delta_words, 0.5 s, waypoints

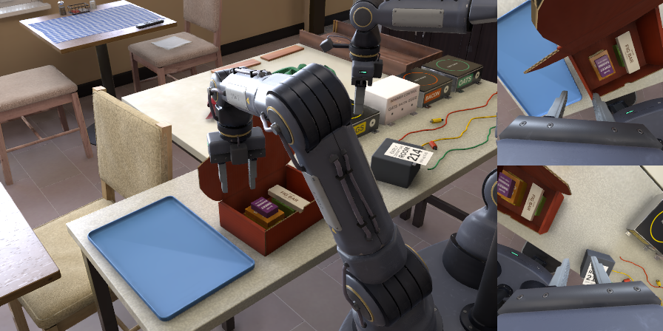R 251 550 1142, -1 100 -1, 18 1 98, 40. L -40 610 900, 0 100 2, 98 -1 18, 48. Base. Camera 776, -2 53 85, 100 3 0

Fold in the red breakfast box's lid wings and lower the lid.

R left 86 down 5 away 14 ccw 34 tipleft 1 L left 63 up 50 near 20 tipaway 1 cw 38 B500500500
